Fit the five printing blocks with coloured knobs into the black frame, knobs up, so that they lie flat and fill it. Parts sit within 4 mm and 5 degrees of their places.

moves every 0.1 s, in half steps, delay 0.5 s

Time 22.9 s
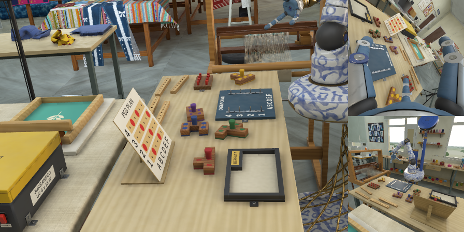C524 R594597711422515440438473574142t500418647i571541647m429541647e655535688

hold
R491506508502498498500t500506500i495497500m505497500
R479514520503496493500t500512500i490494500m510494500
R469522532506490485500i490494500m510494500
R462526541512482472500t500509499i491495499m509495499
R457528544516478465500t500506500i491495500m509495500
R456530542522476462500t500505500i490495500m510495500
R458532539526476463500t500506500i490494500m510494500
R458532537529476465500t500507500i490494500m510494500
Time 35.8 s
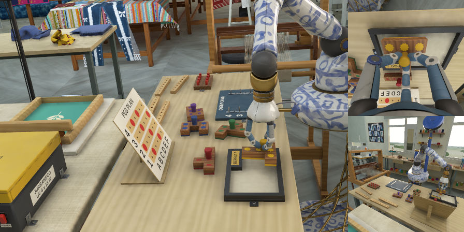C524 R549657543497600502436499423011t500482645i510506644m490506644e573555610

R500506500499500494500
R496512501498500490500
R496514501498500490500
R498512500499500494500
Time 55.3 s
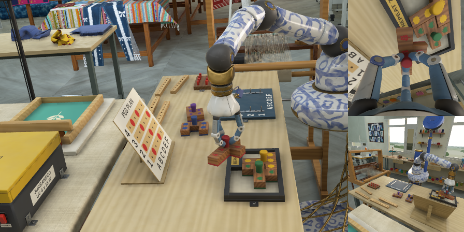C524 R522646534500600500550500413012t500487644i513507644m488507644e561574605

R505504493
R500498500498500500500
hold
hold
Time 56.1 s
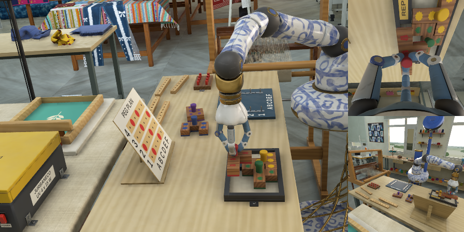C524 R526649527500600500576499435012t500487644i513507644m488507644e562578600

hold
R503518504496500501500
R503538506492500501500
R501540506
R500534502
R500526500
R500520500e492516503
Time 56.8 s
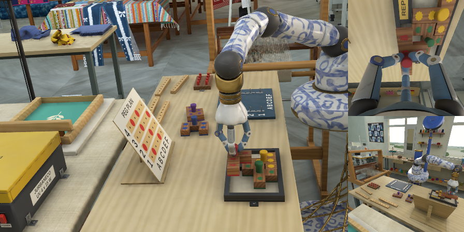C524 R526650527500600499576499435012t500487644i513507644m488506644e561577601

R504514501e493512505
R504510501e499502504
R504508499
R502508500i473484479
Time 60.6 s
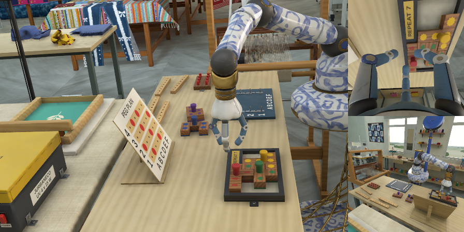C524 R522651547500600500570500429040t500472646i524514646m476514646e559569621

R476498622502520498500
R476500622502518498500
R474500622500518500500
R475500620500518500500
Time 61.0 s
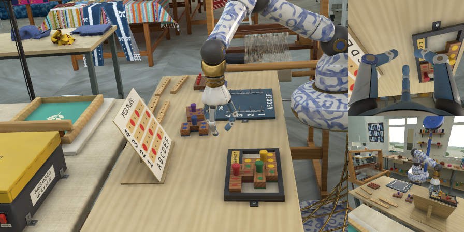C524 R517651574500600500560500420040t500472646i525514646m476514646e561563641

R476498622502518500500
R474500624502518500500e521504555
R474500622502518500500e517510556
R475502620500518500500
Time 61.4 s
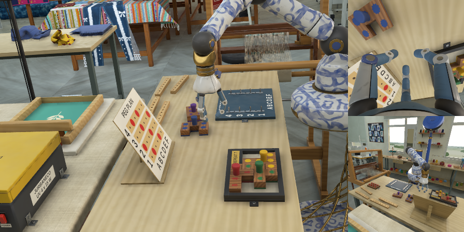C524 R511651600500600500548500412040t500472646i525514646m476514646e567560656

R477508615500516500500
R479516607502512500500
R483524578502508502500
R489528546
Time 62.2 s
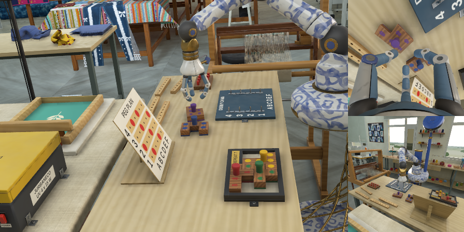C524 R501653648501600499527499404040t500472646i525514646m476514646e573563675

R502500500
hold
hold
hold
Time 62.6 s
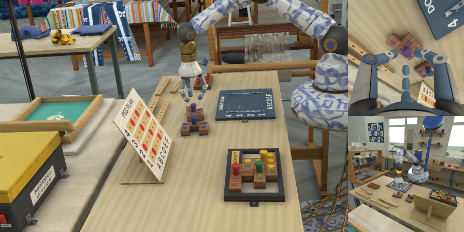C524 R499656655500600500525500403040t500472646i525514646m476514646e573565677

R500512498
R499528496t500502500i498499500m502499500
R499538496t500504500i496498500m504498500
R500540498t500504500e489524508
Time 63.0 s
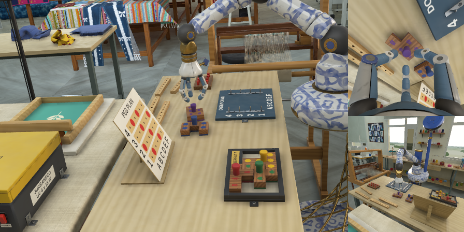C524 R500657655500600500525500403040t500472646i525514646m476514646e573565677

R500534500i497498499m503499499
R500526500t500510497i488493495m512493495
R500512500t500501499i498499499m502499499
R500504500t500507498i491495497m509495497
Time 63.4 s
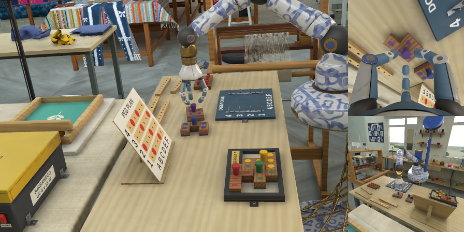C524 R500662654500600500525500403037t500474646i523513646m477513646e571567677

Rt500496502i505503503m495503503
Rt500501502i500500503m499500503
Rt500501502i505503503m495503503
Rt500504501
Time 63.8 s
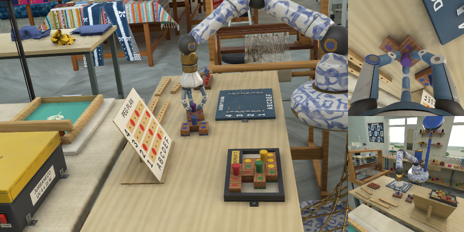C524 R500667654500600500525500403020t500481645i515509644m485509644e570571678

Rt500505500
Rt500510495i485491493m515492493
Rt500519488i472484482m528484482
Rt500524483i466480473m534480474
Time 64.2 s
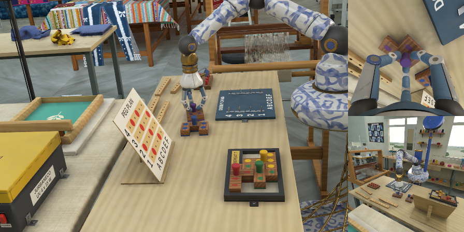C524 R500667654500600500525500403024t500480646i517510646m483510646e570571678

Rt500520487i471484478m528484479
Ri471485479
Ri470485478m528484478
hold
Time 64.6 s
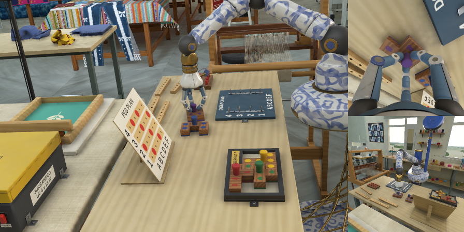C524 R500667654500600500525500403013t500487644i514507645m486508645e570571678

hold
R502476500
R503448495500502498500
R509420482500516498500
R518408463500532500500
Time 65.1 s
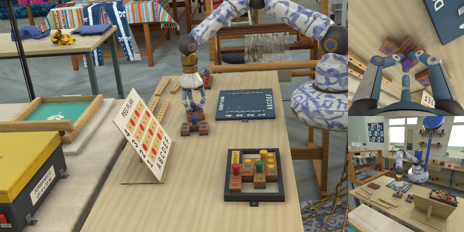C524 R500668654500600500525500403012t500488644i514506644m487507644e570571678

R533424430500548500500
R546452401500558500500
R554478386500564498500e515450443
R558492383500564498500e511460441
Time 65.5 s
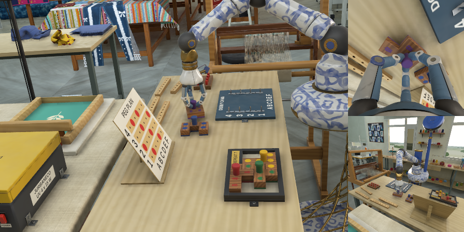C524 R500660653500600500523500403012t500488644i513506644m487507644e573565677

R558500383500564498500
R557500381500566500500
R555500381498566500500
R556498383498564500500
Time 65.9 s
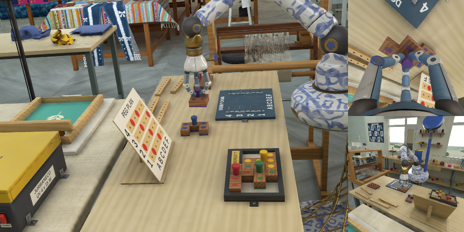C524 R508646637500600500486500401012t500488644i513506644m487507644e578552666

R556498383498564498500
R556500383500564498500e503492433
R556500383500564500500e503496433
R556498385498564500500
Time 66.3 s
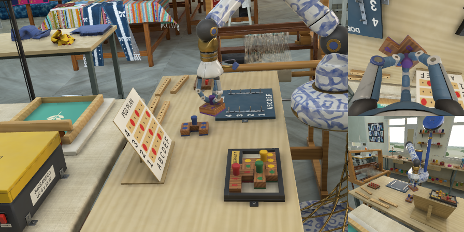C524 R520646611500600501441501419012t500488644i513507644m487507644e580544650

R554500388498556500500
R550504396498544500500
R538512421500524500500
R524516449
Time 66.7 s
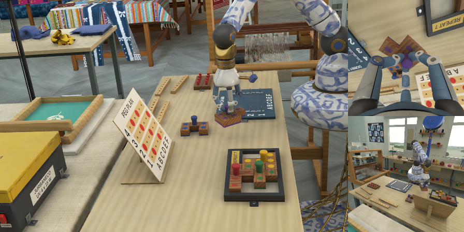C524 R531646589501600500413501450012t500488644i513506644m487507644e581542638

R512512476498502498500
hold
hold
hold
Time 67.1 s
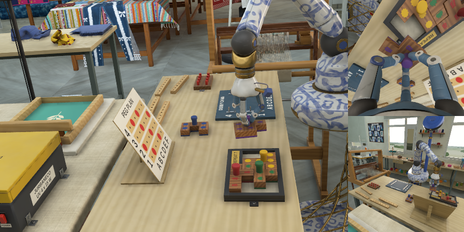C524 R544647563500600500400500491012t500488644i513507644m487507644e582543621

hold
hold
hold
R498502500501504504500
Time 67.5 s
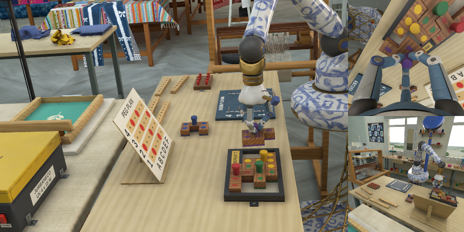C524 R546649558501600500400501493012t500488644i513507644m487507644e581544619

R498508500500506510500
R504520499500504514500
R508532499502502514500t500519489i470486478m529485478
R506534499502500510500
R502530500
R500524502
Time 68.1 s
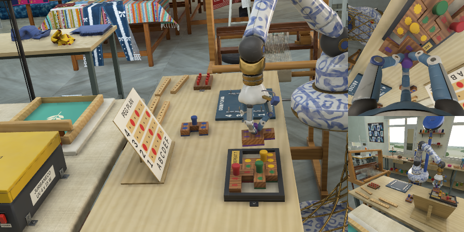C524 R546649558500600500400500494012t500488644i513507644m487507644e581544618

R500518500
R500512498
R501510496
R502510498t500518489i471486478m528485479
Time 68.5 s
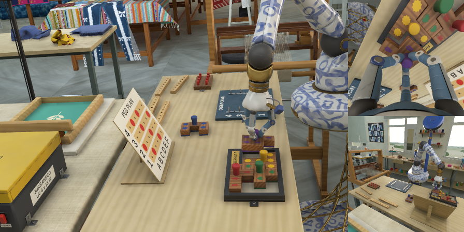C524 R546656558490600500401490495012t500488644i513507644m487507644e582544614

R500510500e490508500
R502508500
R504504499
R502506500499500494500
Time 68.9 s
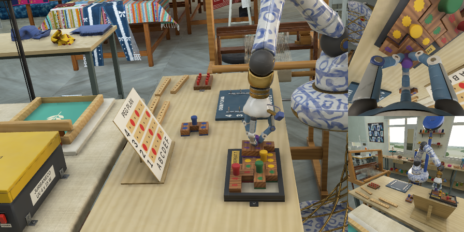C524 R546660558490600500401490495012t500488644i513507644m487507644e581545613

R496512501498500490500
R494516503498500490500
R497514505499500494500
R499508504
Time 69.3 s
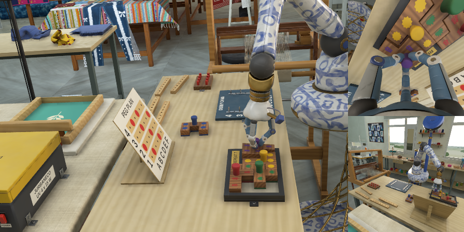C524 R546662557490600501401490495012t500488644i513507644m487507644e580547613

hold
R500500500
hold
Rt500514492i477489485m522488485
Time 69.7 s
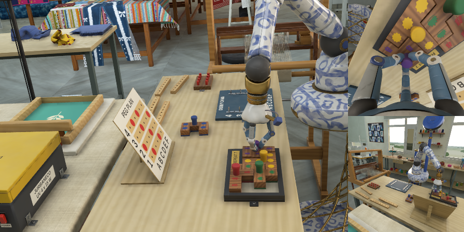C524 R546665558496600500400496495012t500488644i513507644m487507644e577549614

Rt500505498i491496496m508496496
Rt500499500i501500500m499500500
Rt500499500i501501500m499501500
Rt500498500i501501500m499501500
Rt500498500i501501500m499501500
Rt500493500i504503500m496503500
Rt500492501i506504501m494504501
Rt500492501
Rt500495501
Rt500497501m499501501
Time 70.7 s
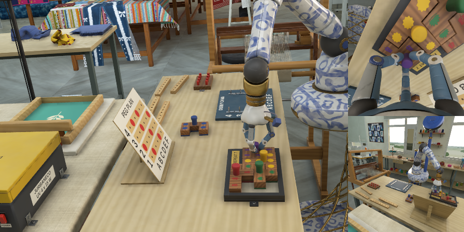C524 R546666558497600500400497495017t500486644i515508645m484508645e576550614

hold
Rt500499501
hold
hold
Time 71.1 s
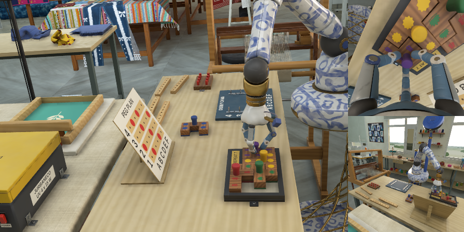C524 R546666558497600500400497495031t500477645i521511646m479512646e576550614

R500480500t500497500i503502500m497502500
R498456502
R489438518500502500500t500498500
R476436536
R458454562500504498500
R442476581502506498500
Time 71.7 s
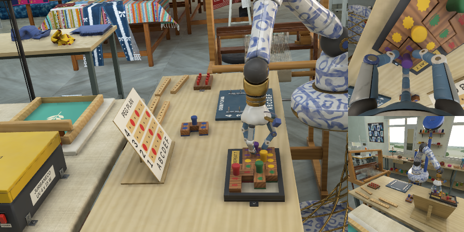C524 R546664558497600500400497495035t500474647i522512646m478512647e576549614

R434490590502508498500
R434498592500508498500e486506551
R436500594500508500500e484508551
R436500592502508500500
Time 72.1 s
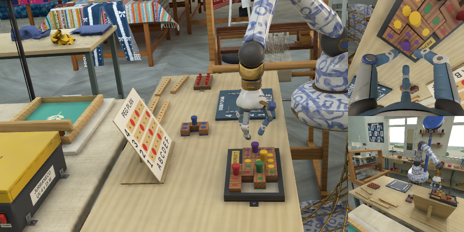C524 R542653563497600499400497496040t500472647i524514646m476514647e580544619

R436500592502508500500
R436500592500508500500
R436500592500508500500
R436502592502508500500
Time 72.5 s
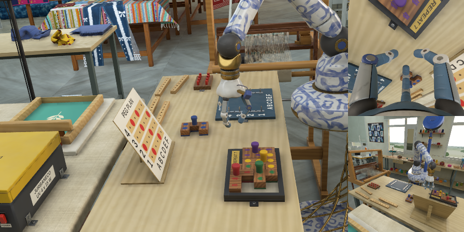C524 R528651583498600499400498502040t500472647i524514646m475514647e579544630

R437508587502508500500
R443514582500508500500e472536537
R457522560
R474526537
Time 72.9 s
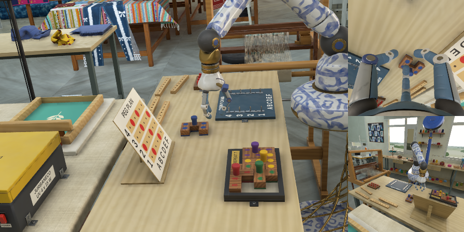C524 R514651603499600500400499508040t500472647i524514646m475514647e575546639

R488518514
hold
R500500500
hold
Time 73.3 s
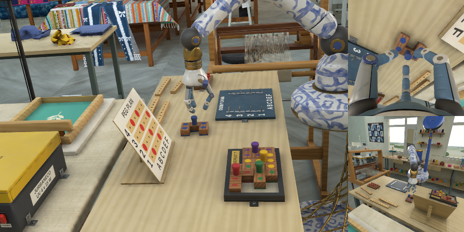C524 R501654622500600500401500514040t500472647i524514646m475514647e569555649

hold
hold
hold
hold
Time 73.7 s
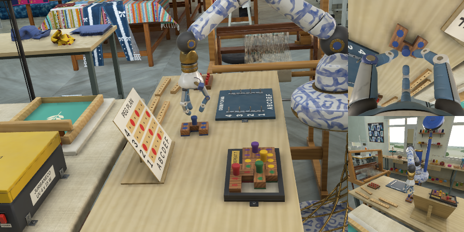C524 R499656624499600500401499514040t500472647i524514646m475514647e568556649

R500512500
R500526500500500498500t500503500i498499500m502499500
R500538500t500505500i496498500m504498500
R500540500
R502534500t500501500i500501500m501500500
R500524500t500505498i494497498m506496497
R500512500t500501500i499499500m501499500
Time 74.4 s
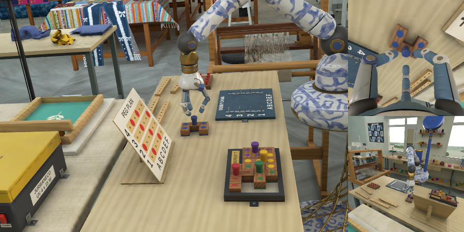C524 R499658624499600500401499514040t500472647i524514646m475514647e567557649

R500504500t500503499i497498499m504498499
Rt500505498i494496497m507496497
Rt500501501i500500501m501500501
Rt500502502i496498502m501499502
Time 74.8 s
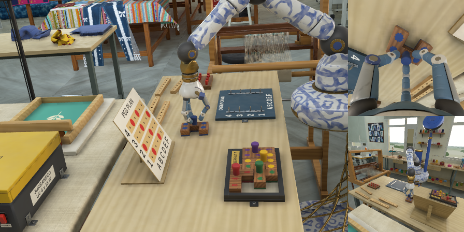C524 R499666624500600500401500514032t500477646i521512646m479512646e564561649

Rt500501502i500500503m496502503
Rt500504500i497499501m497502501
Rt500502499i499499499m501499499
Rt500507497i492495496m510494496
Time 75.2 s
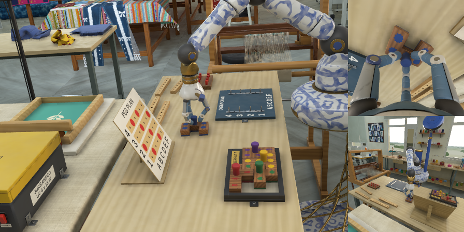C524 R499667624500600500401500514020t500482645i516509644m485509644e564561649

Rt500513493i483490490m520488490
Rt500520489i476486483m526485483
Rt500514493i481490489m519489489
Ri483491490m517490490
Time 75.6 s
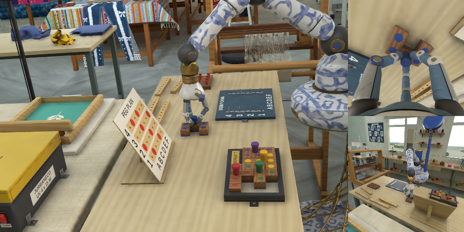C524 R499667624500600500401500514021t500483647i515509647m481511647e564561649

hold
Rt500512493i484491490m516491490
Rt500512494i484492491m516491491
R500496500
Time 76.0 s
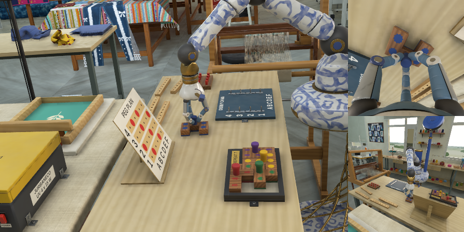C524 R499667624500600500401500514013t500486645i513507645m487508645e564561649

R500476500
R502452498500496500500i484491490m517490490
R508426485500480500500
R513412467500462500500
R518426448500448500500t500515492i481490488m519489488e521474494
R522452436500440500500t500517491i479489486m521487486e511486490
R524476427502434500500e502494486
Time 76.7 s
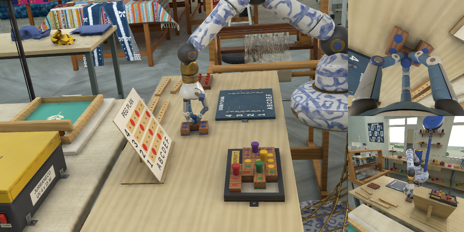C524 R499665624500600500401500514013t500486645i513507645m486508645e564560649

R530490422500434498500t500516491e497500480
R529496420500434498500e492504479
R527498420500434500500
R527500420500434500500
